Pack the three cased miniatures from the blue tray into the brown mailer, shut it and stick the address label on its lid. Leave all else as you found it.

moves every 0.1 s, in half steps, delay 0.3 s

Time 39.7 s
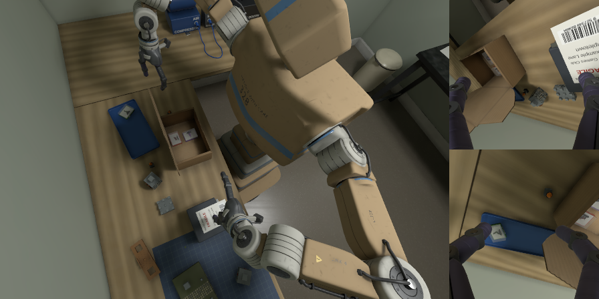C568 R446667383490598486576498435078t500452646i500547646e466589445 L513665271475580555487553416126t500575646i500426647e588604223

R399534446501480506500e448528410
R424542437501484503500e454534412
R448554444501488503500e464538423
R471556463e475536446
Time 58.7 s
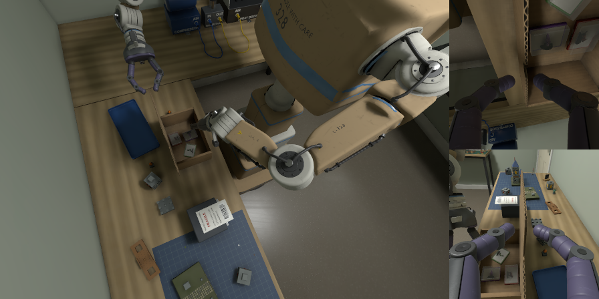C568 R455638349532529410406500467022t500481646i500519646e479601445 L495688348468586540409485461021t500519646i500481647e551606280

hold
hold
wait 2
R506496502
hold
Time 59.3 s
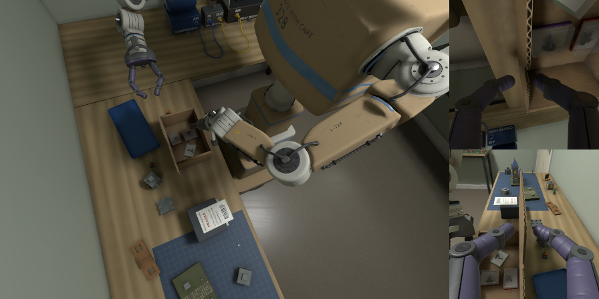C568 R456639347532529410406500467022t500481646i500519646e479601444 L494690349468586540409484461021t500519646i500481647e550608282

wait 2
Rt500505500i500495500 Lt500495500i500505500
hold
Rt500505500 Lt500495500i500505500
Rt500505500i500495500 Lt500495500i500505500
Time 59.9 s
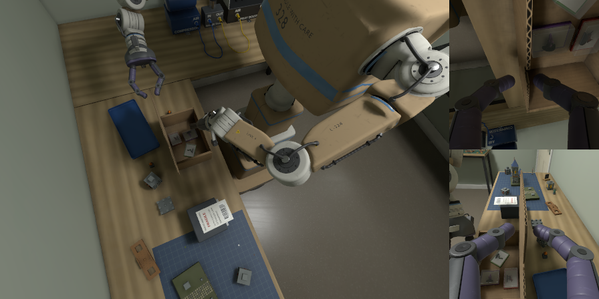C568 R456639347532529410406500467021t500481646i500519646e479601444 L494690349468586540409484461021t500519646i500481647e550608282

Rt500505500i500495500 Lt500495500i500505500
Rt500505500i500495500 Lt500495500i500505500
Rt500505500i500495500 Lt500495500i500505500
Rt500505500i500495500 Lt500500499i500505500
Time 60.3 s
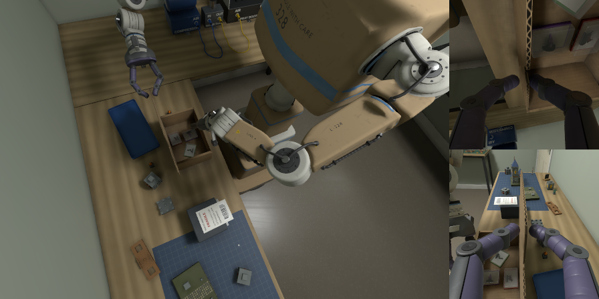C568 R456639347532529410406500467009t500488646i500513647e479601444 L494690349468586540409484461008t500512646i500487647e550608282

Rt500501500i500498500 L503498499t500498499i500502499
Rt500509496i500487494 Lt500489495i500514493
R507498500497500512500t500517490i500474485 Lt500480490i500525485
R511498502491500532500t500524485i500466477 L501498498502502501500t500476486i500532478
R518500505484500551500i500467478e515524552
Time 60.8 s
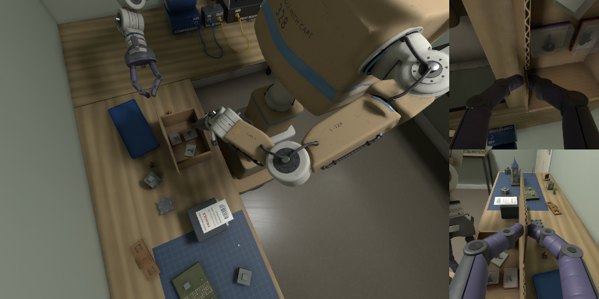C568 R456639347532529410406500467000t500492647i500509647e479601444 L494690349468586540409484461001t500510646i500492647e550608282

R522502507477500566500t500522487 Li500532479
R528504508475500574500 L503498499
R530508509473500576500
R533514511473500576500
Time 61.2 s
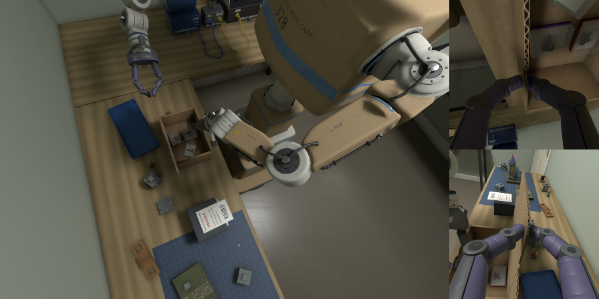C568 R457639347526529408408479468000t500494645i500507646e481604451 L494690349468585541409484461000t500507645i500494645e550608282

R533522511472500577500
R531530510474500578500
R530538509475500577500
R523544508475500577500
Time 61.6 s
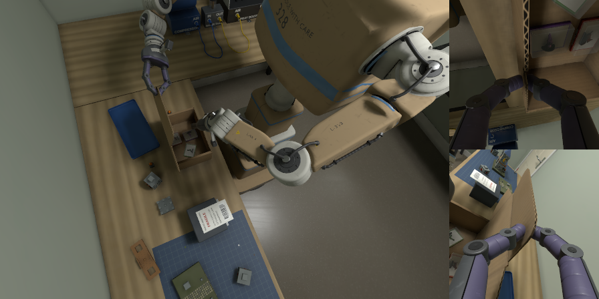C568 R462640349512521403433430476000t500495645i500509646e487612463 L494690349468585541409484461000t500507645i500494645e550608282

R518548505475500577500
R512550503475502577500
R507554500475502577500
R499552497477500573500
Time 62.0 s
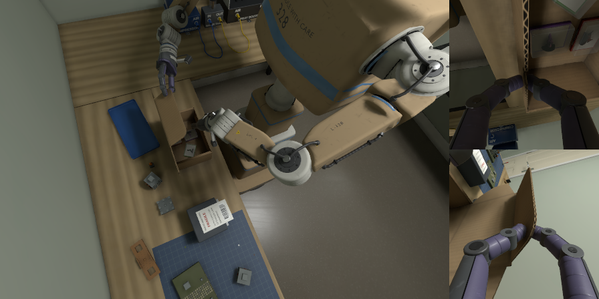C568 R468646352505506400480402493000t500496645i500509646e494619467 L494690349468585541409484461000t500507645i500494645e550608282

R494544494479500567500
R496524495490500531500
R506498499508502479500
R511476502522502438500e490478553
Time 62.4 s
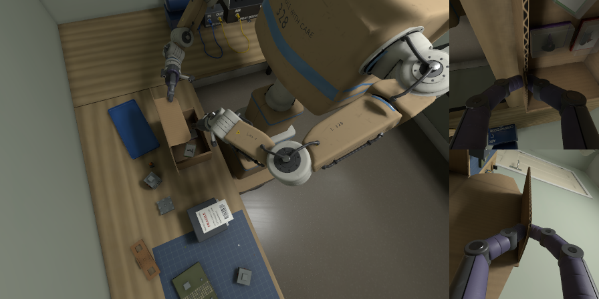C568 R469656352506490401532406511000t500495645i500509646e498626458 L494690349468585541409484461000t500507645i500494645e550608282

R512464503527500424500
R509466501525500431500t500520488i500465477
R506472499520500446500
R503480499514500464500
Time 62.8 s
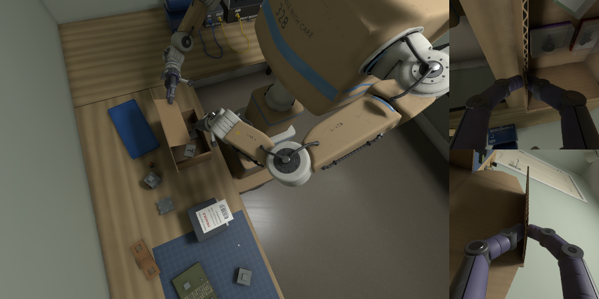C568 R468657352505491400527404510000t500495645i500508646e498626459 L494690349468585541409484461000t500507645i500494645e550608282

hold
R503496499
hold
hold
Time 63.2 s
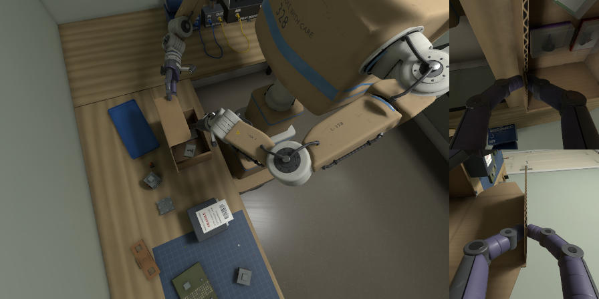C568 R469652352504504400487401495000t500495645i500508646e496621466 L494690349468585541409484461000t500507645i500494645e550608282

R501488498505500484500t500511495i500481491 L503496499t500488494i500517491
R497478498511500467500t500499500i500499500 L504492498t500499500i500501500
R496472500515498457500t500498500i500502500 L509486494t500502500i500498500
R496470507514498459500t500497500i500504500 L512478489t500504500i500496500
R495474535509500475500t500489500i500510500 L512468481t500510499i500490499
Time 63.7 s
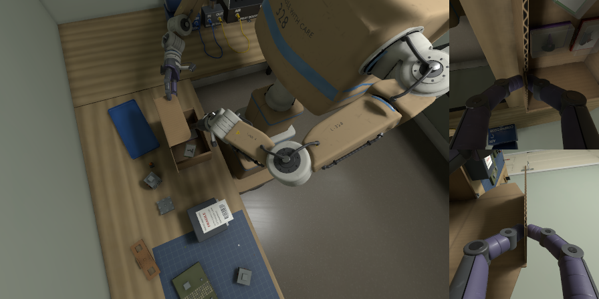C568 R469651352504506400481402493000t500495645i500508646e496620466 L494690349468585541409484461000t500507645i500493646e550608282

R494482562506500499500t500477500i500522500 L512460474t500522500i500477500
R492490557511494535500t500480500i500517500 L512454465497500501500t500518500i500481500
R489492536519490567500 L513450454i500488501
R488494519524486582500 L506450442496500502500t500503500
